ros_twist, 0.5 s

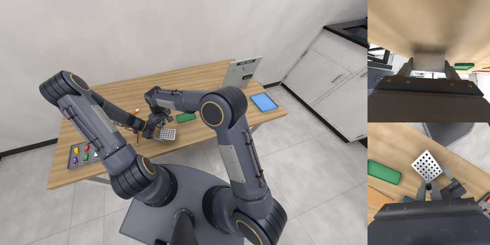R 360 239 138, 0 0 -100, -91 42 0, 15. L 344 251 31, 14 -74 -65, 98 18 0, 75. Camera 39 22 738, 52 15 -84, 28 -96 0

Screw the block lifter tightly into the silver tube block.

right_twist: {linear: {x: 0.002, y: -0.001, z: 0.000}, angular: {x: 0.01, y: -0.01, z: -1.68}}
right_gripper: {position: 0.009}
left_twist: {linear: {x: 0.000, y: 0.000, z: 0.000}, angular: {x: 0.00, y: 0.00, z: 0.00}}
left_gripper: {position: 0.065}
